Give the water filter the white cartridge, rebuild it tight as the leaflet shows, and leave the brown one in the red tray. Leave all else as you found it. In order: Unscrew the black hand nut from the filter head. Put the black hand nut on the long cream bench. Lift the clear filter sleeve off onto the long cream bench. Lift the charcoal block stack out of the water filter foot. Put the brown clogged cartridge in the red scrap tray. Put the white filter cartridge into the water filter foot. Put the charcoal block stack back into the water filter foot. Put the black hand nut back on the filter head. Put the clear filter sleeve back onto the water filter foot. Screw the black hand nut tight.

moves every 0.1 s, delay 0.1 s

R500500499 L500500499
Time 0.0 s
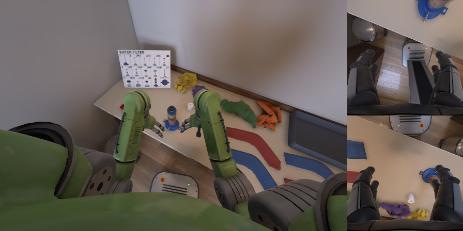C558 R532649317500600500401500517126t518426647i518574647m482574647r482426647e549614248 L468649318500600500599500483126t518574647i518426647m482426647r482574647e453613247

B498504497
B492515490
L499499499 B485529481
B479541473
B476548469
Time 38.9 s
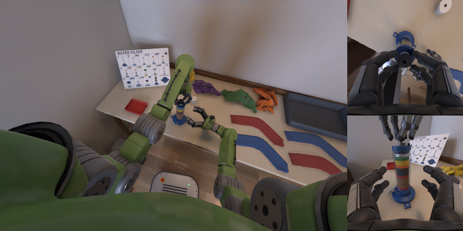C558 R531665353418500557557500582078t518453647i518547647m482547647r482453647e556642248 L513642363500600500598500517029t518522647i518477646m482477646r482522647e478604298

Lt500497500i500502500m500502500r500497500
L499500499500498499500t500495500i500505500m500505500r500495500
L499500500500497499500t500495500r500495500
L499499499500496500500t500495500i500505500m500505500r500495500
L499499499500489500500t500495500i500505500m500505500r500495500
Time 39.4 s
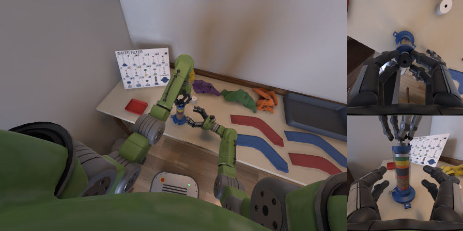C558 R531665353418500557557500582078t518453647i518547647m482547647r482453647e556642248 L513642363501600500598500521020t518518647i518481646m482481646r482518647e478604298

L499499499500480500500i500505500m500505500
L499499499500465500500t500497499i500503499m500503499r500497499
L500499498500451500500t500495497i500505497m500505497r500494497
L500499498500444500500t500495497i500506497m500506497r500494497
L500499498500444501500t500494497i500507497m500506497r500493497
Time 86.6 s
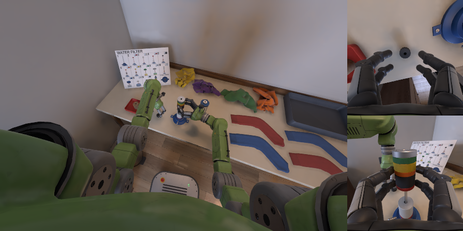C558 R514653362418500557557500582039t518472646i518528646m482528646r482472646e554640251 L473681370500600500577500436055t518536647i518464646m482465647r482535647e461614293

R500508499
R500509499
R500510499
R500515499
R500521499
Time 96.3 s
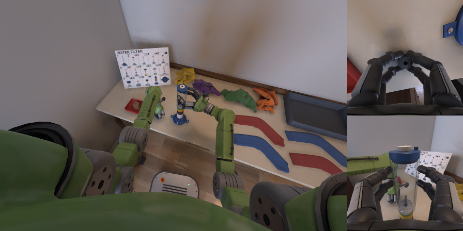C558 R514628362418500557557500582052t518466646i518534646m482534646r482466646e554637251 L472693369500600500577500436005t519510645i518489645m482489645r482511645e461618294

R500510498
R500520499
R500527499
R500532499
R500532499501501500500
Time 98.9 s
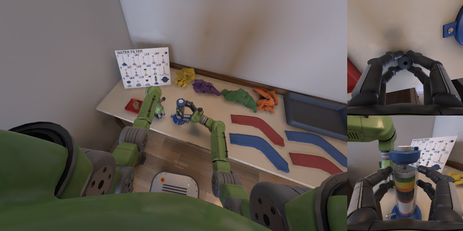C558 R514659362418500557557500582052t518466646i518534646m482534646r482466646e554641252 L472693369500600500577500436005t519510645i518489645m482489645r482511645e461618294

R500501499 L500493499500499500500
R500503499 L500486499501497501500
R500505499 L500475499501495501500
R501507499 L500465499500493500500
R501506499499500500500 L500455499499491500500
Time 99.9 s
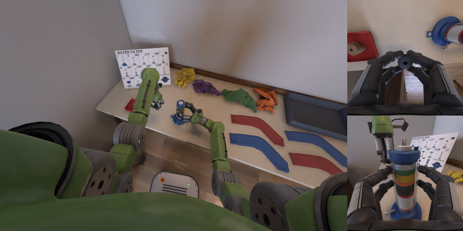C558 R514663362418500557557500582052t518466646i518534646m482534646r482466646e555641253 L473657369500600501589501455005t519510645i518489645m482489645r482511645e461604292

L511449498499491500500e505475508
L520454496499492500500e509482510
Re500501501 L532463495499492500500e513483508
L542473493499491500500e517485506
L549485492499491500500e520490506
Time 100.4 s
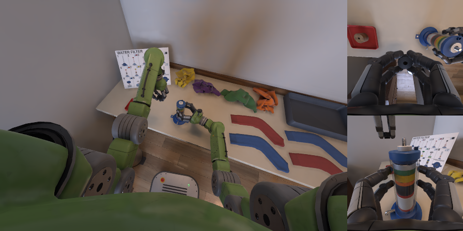C558 R514663362418500557557500582052t518466646i518534646m482534646r482466646e555641253 L486636367500600501595500470005t519510645i518489645m482489645r482511645e466594295

L551493491500492500500
L550498491500492500500
L548499491500491500500
L537503493500491499500
L524506495500492499500
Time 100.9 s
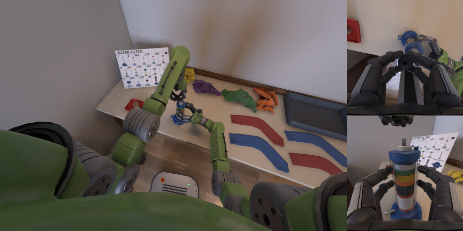C558 R514663362418500557557500582052t518466646i518534646m482534646r482466646e554641253 L510635363499600500599501486005t519510645i518489645m482489645r482511645e476590296

L511510497500494499500
L503510499501496499500
L500507499
L499502499
L499499499500500500500
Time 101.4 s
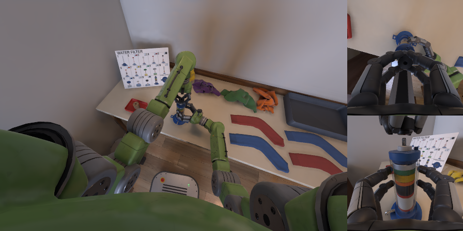C558 R514663362418500557557500582052t518466646i518534646m482534646r482466646e554641253 L513639363500600500600500492005t519510645i518489645m482489645r482511645e478592296

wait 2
L499500499
L499502500
L499503500
L500504500
L500504499
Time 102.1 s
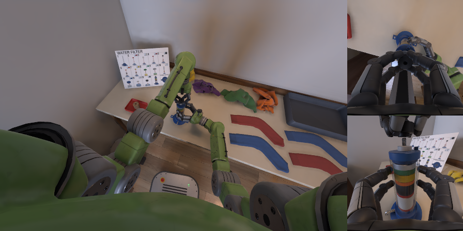C558 R514663362418500557557500582052t518466646i518534646m482534646r482466646e554641253 L513640363500600500600500492005t519510645i518489645m482489645r482511645e477593296

L500504499
L499503499e500505501
Re500499502 L499503499e500506501
hold
hold
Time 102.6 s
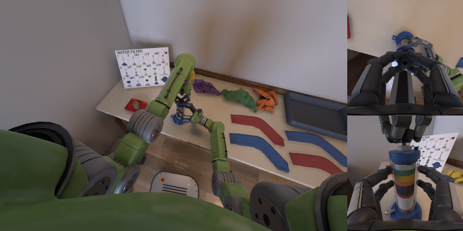C558 R514663362418500557557500582052t518466646i518534646m482534646r482466646e554641253 L513642363500600500600500492005t519510645i518489645m482489645r482511645e477594296

hold
Rt500507498i500489498m500489498r500511498 L500501499500511500500
R500500499500499500500t500502500i500496500m500496500r500504500 L500501499500524500500
Rt500499500i500501500m500501500r500499500 L500501499500539500500t499495498i500509496m500509496r500490496
R501500498500500500500t500499500m500501500r500499500e500501502 L500501499500551500500e502512503
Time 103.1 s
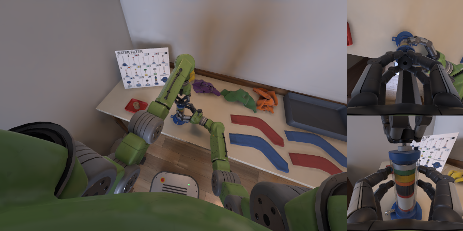C558 R514663362418500557557500582053t518466646i518535647m482535647r482466647e555641254 L513642363500600500595500470005t519510645i518489645m482489645r482511645e478596297

R504499496t500498500i500502500m500502500r500498500e500500497 L501501499500557500500
R509499493t500498500i500502500m500502500r500498500 L501501499500558500500
R514499489t500494500i500506500m500506500r500494500 L501501499500558500500m500509497
R518499487t500490500i500509500m500509500r500490500 L501501498500558500500e501505502
R520499485 L501501498500558500500e501502502
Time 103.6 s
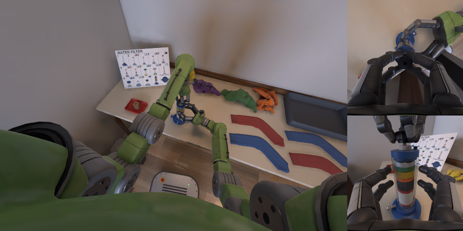C558 R519663359418501557557500582062t518461646i518539647m482539647r482462647e555641250 L513642363500600500524500403005t520510645i518489645m482489645r482511645e478601298

R521498485e501500496 L501501498500558500500e500500500
R520500485e501503492 L501501498500557500500
R520499486e501504496 L501501498500558500500e500500501
R516499488e501502496 L501501497500558500500e500496500
R511499491e501500498 L501501497499558500500
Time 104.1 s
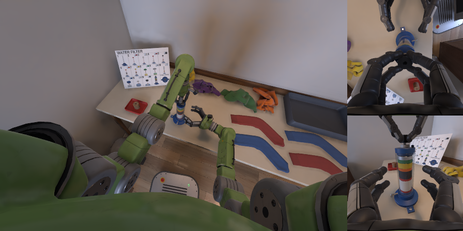C558 R530663351418500557557500582075t518454646i518545647m482546647r482454647e555642246 L513642363500600501428500430005t520510645i518488645m482489645r482511645e478600297

R506499495e501500500 L501501497499558500500e501501501
Re501500502 L501501497500558500500e500499500
L501501497500558500500e500500500
L500501497500558500500e500501501
L500501497499558500500
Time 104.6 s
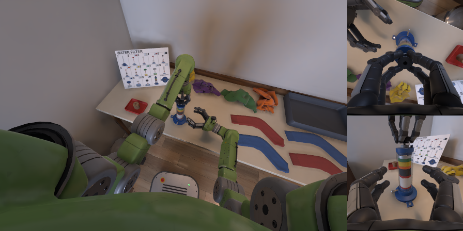C558 R532663350418500557557500582075t518454646i518545647m482546647r482454647e555642245 L513642363500600500404500527005t520510645i518489645m482489645r482512645e478600297

L500501497499558500500e501501501
L499501497500558500500e500499500
L499501497500557500500
Re500501501 L499501498500558500500e500501501
L499501498499558500500e500500502
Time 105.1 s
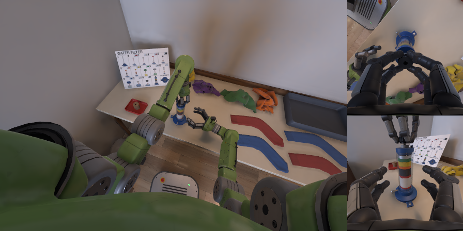C558 R532664350418500557557500582075t518454646i518545647m482546647r482454647e555642245 L513643363500600500475500597005t520511645i518489645m482490645r482512645e478602297

L499501498500558500500e500500502
R499500499 L499501499500558500500e500501502
L499501499500558500500e501502502
L499501499500557500500
L500501499500557500500
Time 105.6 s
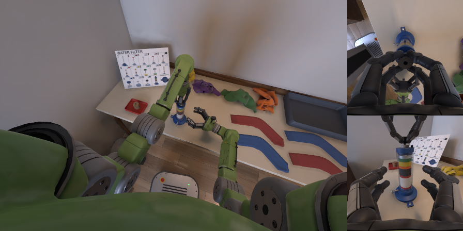C558 R532663350418500557557500582075t518454646i518545647m482546647r482454647e555642246 L513642363500600500571500570005t520511645i518489645m482490645r482512645e478602298

L500501499500554500500
L500501499500535500500
L500501499500514500500
hold
hold
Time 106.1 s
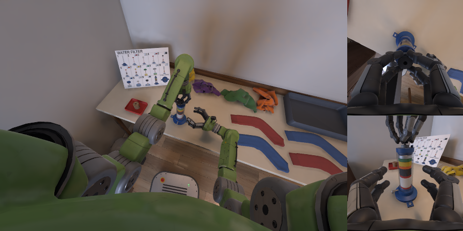C558 R532663350418500557557500582075t518454646i518545647m482546647r482454647e555642246 L513642363500600500599500515005t520510645i518489645m482489645r482512645e479604299

L500499498500499500500i500509497r500490496
L500498498500497500500t499499499i500504498m500504498r500495498
L501498498500494500500t499506501i500496501m500495501r500504501
L500498498500488500500t499511501i500490501m500489501r500510501
L500498498500470500500t499512502i500489502m500489502r500512502
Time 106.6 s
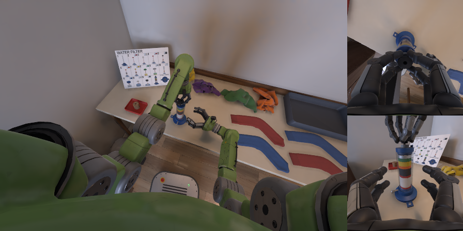C558 R532663350418500557557500582075t518454646i518545647m482546647r482454647e555642245 L513642363500600500598500522010t519513645i518486645m482487645r482513645e479603298

L500499498500452501500t499510501i500490501m500490501r500510501
L500499499500444501500t500504501i500495501m500496501r500504501
L499499499500443500500t500501500i500499500m500499500r500501500
L499499499501443500500t500498500
L499499499501442500500
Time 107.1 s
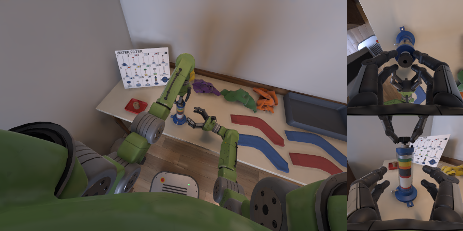C558 R532663350418500557557500582075t518454646i518545647m482546647r482454647e555642245 L513642363500600499544501590031t519524647i518476647m482477647r482523647e478597297

L499499499500442500500t500499500
L499500499500443500500
L500500499500443500500e500494500
L500499499500442500500e500499501
L499499499500442500500e500500501
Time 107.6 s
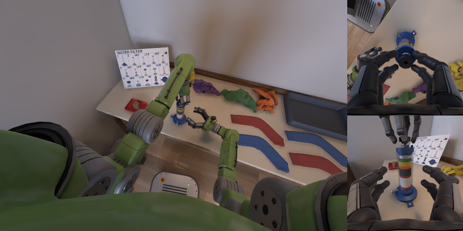C558 R532662350418500557557500582075t518454646i518545647m482546647r482454647e555642245 L513642363500600500443500582029t519522647i518477647m482477647r482523647e477593296

L499499499500442500500e500500501
L499499499500442500500e500500501
L499499499500443500500e500500501
L499499499500443500500e500500501
L499500499500442500500e500500501
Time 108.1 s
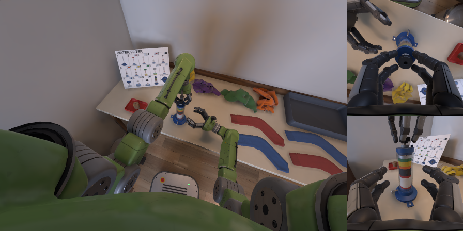C558 R532662350418500557557500582075t518454646i518545647m482546647r482454647e555642245 L513641363500600500400500491029t519522647i518477647m482477647r482523647e477593296

L500500499500442500500e500500501
L500499499500442500500e500500501
L499499499500442500500e500501501
L499499499500442500500e500500500
L499500499500443500500e500501500
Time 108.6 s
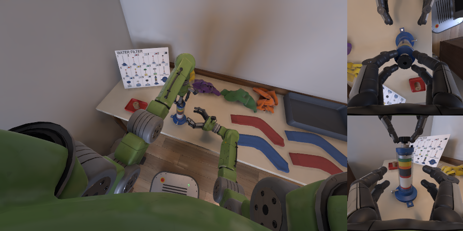C558 R532662350418500557557500582075t518454646i518545647m482546647r482454647e555642245 L513641363500600500460500408029t519522647i518477647m482477647r482523647e477593296

L499499499501442500500e501501501
L499500499500442500500e501501500
L500499499500442500500e501499501
L500499499500442500500e501500501
L500499499500443500500e501499500
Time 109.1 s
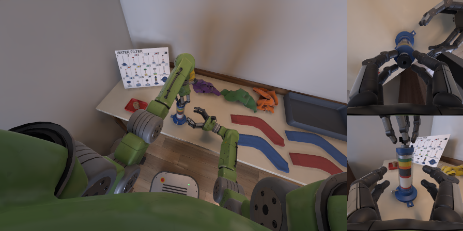C558 R532662350418500557557500582075t518454646i518545647m482546647r482454647e555642245 L513641363500600500560500420029t519522647i518477647m482477647r482523647e477593296

L499500499500442500500e500499500
L499499499500446501500
L499499499500466501500e500497500
Re501499501 L499499499501487500500
hold
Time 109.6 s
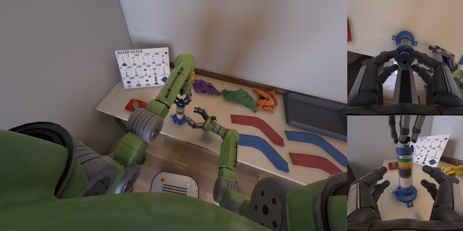C558 R532662350418500557557500582075t518454646i518545647m482546647r482454647e555642245 L513641363500600500600500491029t519522647i518477647m482477647r482523647e477592296

hold
hold
hold
L500499499500501500500t500495500i500505500m500506500r500495500
L500499499500502500500
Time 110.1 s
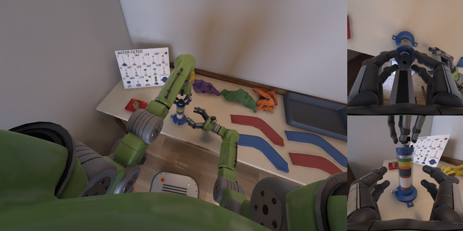C558 R532663350418500557557500582075t518454646i518545647m482546647r482454647e555642245 L513642363500600500600500491028t519522647i518478647m482478647r482522647e477592296

L499499499500503500500t500495500i500505500r500495500
L499499499500504500500t500495500i500505500m500506500r500494500
L499499499500511500500t500496500i500505500r500495500
L499499499500520500500t500497499i500504499m500504499r500496499
Re500500500 L499500499500535500500t500495498i500508497m500508497r500493497e501509502
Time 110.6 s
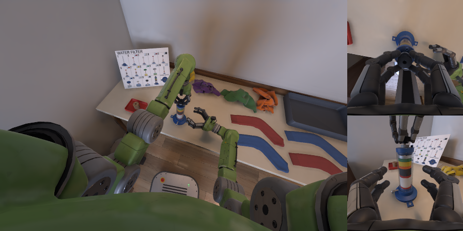C558 R532663350418500557557500582075t518454646i518545647m482546647r482454647e555642245 L513642363500600500597500474015t519515647i518483647m482486647r482514647e477593296

L500500498500549500500t500495497i500509496m500508496r500493496
L500499498500555499500r500493497
Re500499501 L500499499500556499500t499495498i500509497m500508497r500494498e501512504
L500499499500557500500t499494498i500510496m500509496r500492497
L500498498500557500500i500510496m500510496
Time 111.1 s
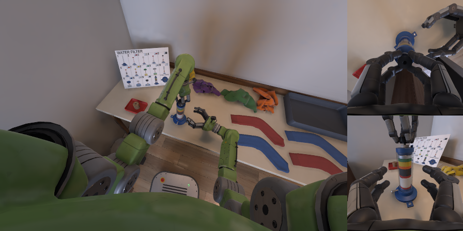C558 R532662350418500557557500582075t518454646i518545647m482546647r482454647e556641245 L513642363500600500533500406010t519513645i518486646m482488645r482511645e478599297

L500498498500557500500i500510496e501503503
L500499499500557500500e501499502
L501499498500556500500
L501498498500556500500e501500502
Re501499502 L501499498500557500500e500497501
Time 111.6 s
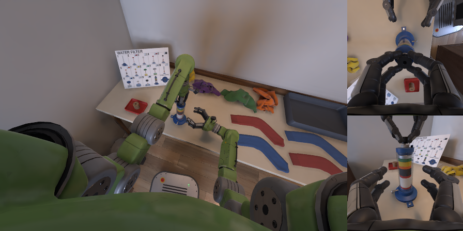C558 R532663350418500557557500582075t518454646i518545647m482546647r482454647e556641245 L513642363500600500436500423010t519512645i518486645m482488645r482511645e478601297

L501499498500557500500
Re500502501 L501498498499557500500e500500502
L501498498499556500500e500498503
L500499497500556499500e500499501
L500499497500557499500e500500501
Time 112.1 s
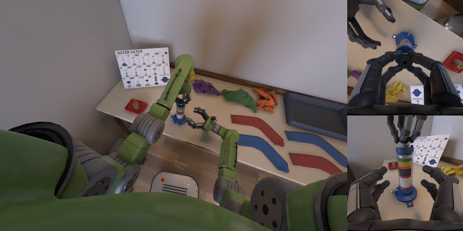C558 R532663350418500557557500582075t518454646i518545647m482546647r482454647e555642245 L513642363500600500401500517009t519513646i518487645m482489645r482512645e478600297

L500499497500556500500e501500502
L500498497500556500500e501499502
L500498498500557500500e500499502
L500499498500557500500e500500502
L500499498500556500500e500500502
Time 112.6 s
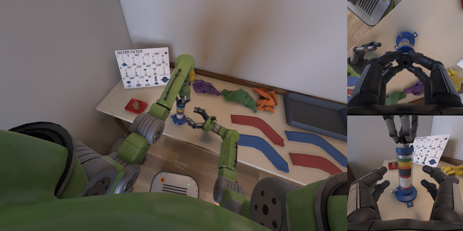C558 R532663350418500557557500582075t518454646i518545647m482546647r482454647e555642245 L513642363500600500464500593009t519513646i518488645m482489645r482512645e478600297

L500498498500557500500e500499501
L500498498500556500500e500499501
L500499498500557500500e500500500
L500499498500557499500e500500501
L500498498500556499500
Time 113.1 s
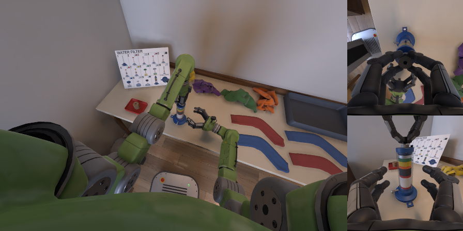C558 R532663350418500557557500582075t518454646i518545647m482546647r482454647e555642245 L513642363500600500562500578009t519513646i518488645m482489645r482512645e478600297

L500499498500556500500
L500499498500553500500
L500498498500534500500
hold
hold
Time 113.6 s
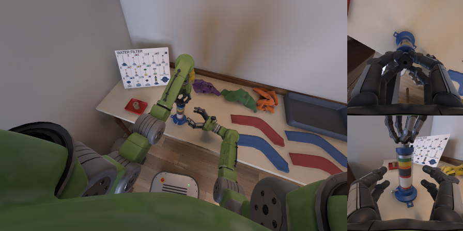C558 R532663350418500557557500582075t518454646i518545647m482546647r482454647e555642245 L513642363500600500598500519009t519513646i518487645m482489645r482512645e479603298

hold
Lt499495498i500507497m500507497r500493497
L500498498500497500500t499501499i500500499m500499499r500500499
L500498498500493500500t499507500i500493501m500491501r500508501
L500499498500487500500t500509501i500491501m500489501r500510502
L500499498500470500500t500509501i500490501m500489501r500511502
L499499498500452500500t500505501i500492501m500494501r500506501
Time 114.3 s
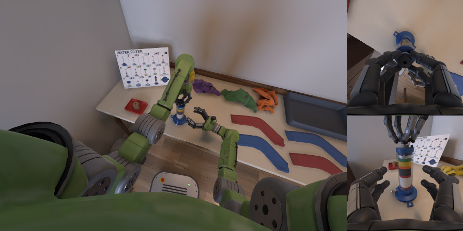C558 R532663350418500557557500582075t518454646i518545647m482546647r482454647e555642245 L513642363500600500595500533023t518520646i518481646m482481646r482519646e478602298

L499499500500443500500t500501500i500497500
L499499500500442500500i500500501
L499499500500443500500i500502500m500501500
L499499499501442500500
L499500499500442501500i500501500
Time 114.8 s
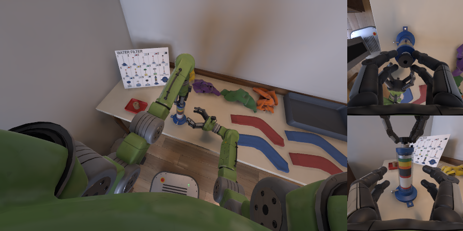C558 R532663350418500557557500582075t518454646i518545647m482546647r482454647e555642245 L513642363500600500521500598030t519523646i518477647m482477647r482523647e477596296

L499500498500442500500
L499499499500443500500e500496500
L499499499500443500500e501501501
L500499499500443500500e501500502
L500499499500442500500e501499501
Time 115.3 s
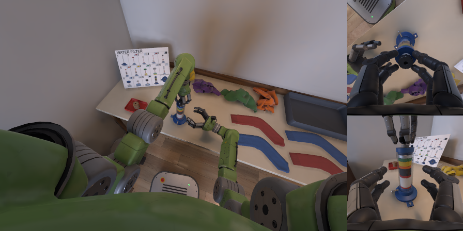C558 R532662350418500557557500582075t518454646i518545647m482546647r482454647e555641245 L513641363500600500425500566029t519523646i518477647m482478647r482523647e477592296

L499500499500442500500e501500501
L499499499500442500500e500499501
L499499499500442500500e500500501
L499499499500442500500e501501501
L499500499500442500500e501500501
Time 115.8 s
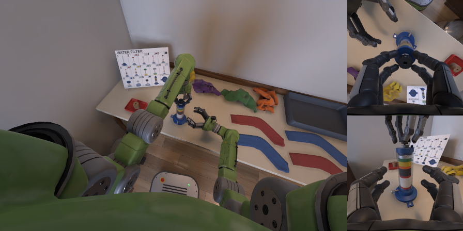C558 R532662350418500557557500582075t518454646i518545647m482546647r482454647e555642245 L513641363500600500406500467029t519523646i518477647m482478647r482523647e477593296

L500499499500443500500e501500501
L500499499500443500500e501501501
L499499499500443500500e500499501
L499499499500443500500e500499500
L499500499500442500500e500501501
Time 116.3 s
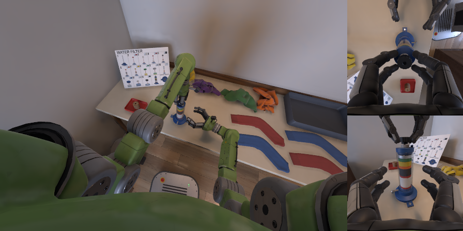C558 R532662350418500557557500582075t518454646i518545647m482546647r482454647e555642245 L513641363500600500482500402029t519523646i518477647m482478647r482523647e477593296

L499500499500442500500e500501500
L499499499501442500500e500500500
L500499499501442500500e501501501
L500499499500442500500e501499501
L499499499500443500500e501499502
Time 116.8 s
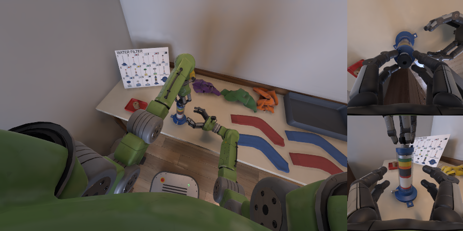C558 R532662350418500557557500582075t518454646i518545647m482546647r482454647e555641245 L513641363500600500577500436029t519523646i518477647m482478647r482523647e477592296

L499499499500447500500
L499500498500466500500
L499499499500487500500
hold
hold
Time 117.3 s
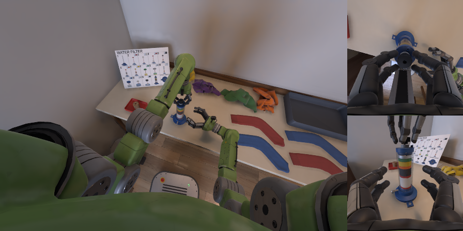C558 R532662350418500557557500582075t518454646i518545647m482546647r482454647e555642245 L513641363500600500600500493029t519523646i518477647m482478647r482523647e477591296

Lt500496500i500505500m500505500r500495500
L500499499500502500500
L500499499500503500500t500496500i500505500m500505500r500495500
L499499499500505500500t500496500i500506500m500505500r500495500
Re500499501 L499499499501511500500t500496500m500505500r500495500e501506501
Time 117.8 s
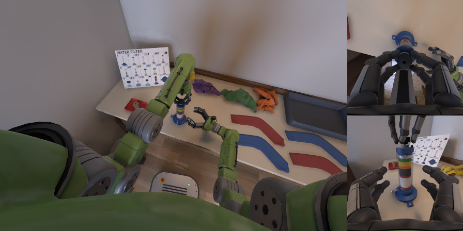C558 R532662350418500557557500582075t518454646i518545647m482546647r482454647e555642245 L513641363500600500599500489019t519518646i518482647m482483647r482518647e477591296

L499499499501520500500t500496500i500501500
L500500498500535500500t500499500i500505498m500504499r500496499
L500500498500548500500t500496498i500510496m500507497r500493497
Re500499501 L499500499500555500500i500511495m500507496r500493496e502513504
L500499499500556500500t500495497i500512495m500507496r500493496
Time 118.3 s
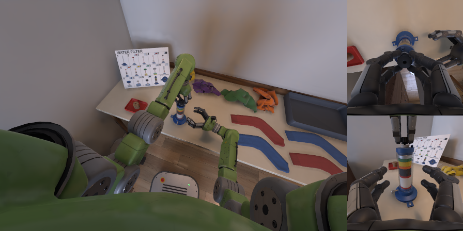C558 R532662350418500557557500582075t518454646i518545647m482546647r482454647e555641245 L513642363500600500570500428013t519514646i518485646m482488645r482511645e478596296

L500499499500557500500t500495498i500512495m500507497r500493497
L501499499500557500500t500494497m500507497
L501498499500557500500
L501498498500557500500e501502502
L501498498499556500500t499495498e500498502
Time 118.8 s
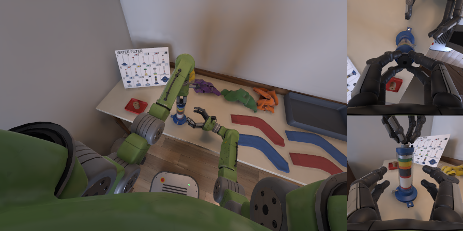C558 R532662350418500557557500582075t518454646i518545647m482546647r482454647e556641245 L513642363500600501474500404012t519514645i518486646m482489645r482511645e478600297

L501498498499557500500e500497502
L501498498500557499500e500499501
L501498498500557499500e500499501
L501498497500556500500e501499502
L501498497500557500500e501499501
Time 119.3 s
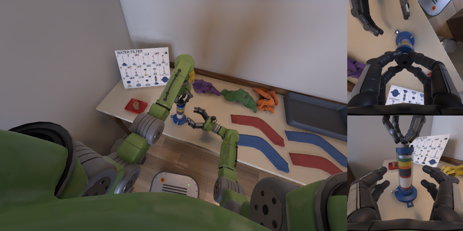C558 R532663350418500557557500582075t518454646i518545647m482546647r482454647e555641245 L513642363500600500404500473012t518514645i518486646m482488645r482511645e478600297

L501498497500557500500e501499501
L500498497500556500500e501499501
L500498497500557500500e501499501
L500498497500557500500e500499501
L500499497500557500500e501499501
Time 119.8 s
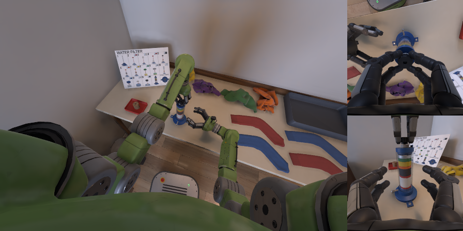C558 R532663350418500557557500582075t518454646i518545647m482546647r482454647e555641245 L513642363500600500428500570012t518515645i518487645m482489645r482512645e478600297

L499499497500557500500
Re501501502 L499498498500557500500t500493498i500509497m500505499r500492497e500499501
L499498498500556500500
L499498498500556500500e500500502
L499499498500557500500e500499502
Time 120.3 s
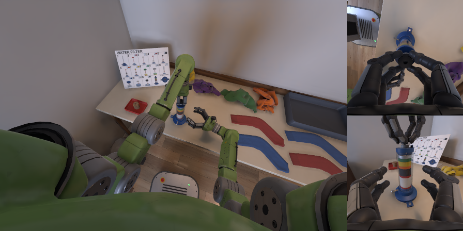C558 R532663350418500557557500582075t518454646i518545647m482546647r482454647e555641245 L513642363500600500524500597012t519515646i518487646m482489645r482512645e478601297

L499499498500557500500e500498502
L499499498500556500500
L499499499500556500500
L500499499500553499500
L500499499500534499500
